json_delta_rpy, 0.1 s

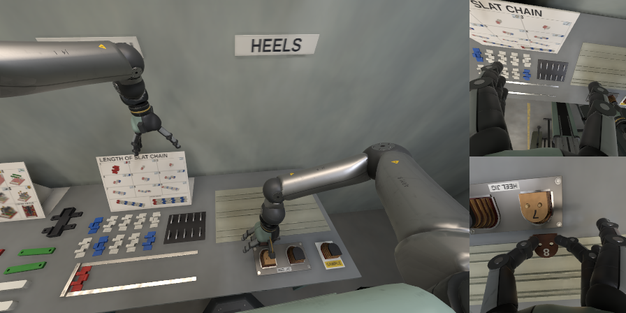R 339 -159 889, -7 2 -100, 4 100 2, 23, tips 0 -23 144, 23 79 145, 0 18 145, -23 80 144. L 640 221 1197, 0 0 -100, 0 -100 0, 126, tips 0 76 145, 23 -74 147, 0 -74 147, -23 -74 147. Base. Camera 138 -12 1593, 71 -10 -69, -14 -99 0

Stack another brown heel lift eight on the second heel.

{"right": {"position": {"x": -9.6, "y": -3.3, "z": 0.1}, "rotation": {"roll": 0.2, "pitch": 1.1, "yaw": 0.2}, "grip": 0.06, "index": {"index_x": 0.0, "index_y": 1.5, "index_z": -0.1}, "middle": {"middle_x": 0.0, "middle_y": -1.0, "middle_z": -1.0}}}
